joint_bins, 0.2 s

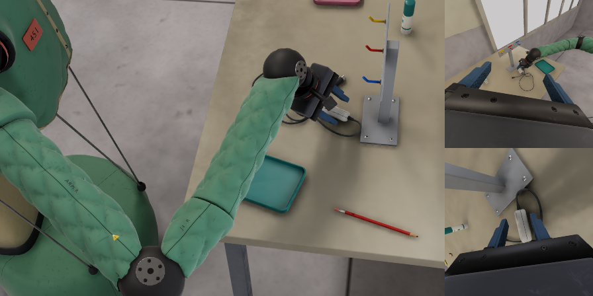R joints 70 43 -73 113 -128 74 105, 814 -107 39, 53 19 -83, -46 -75 -47, 46. L joints 53 48 -6 139 -94 78 3, 562 204 429, 59 -74 -33, -81 -51 -29, 110. Torso joints 537. Camera 744 -1177 1312, -11 60 -79, 99 6 -9

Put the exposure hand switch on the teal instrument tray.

127 127 128 126 127 127 127 108 128 128 128 128 128 128 128 255 128
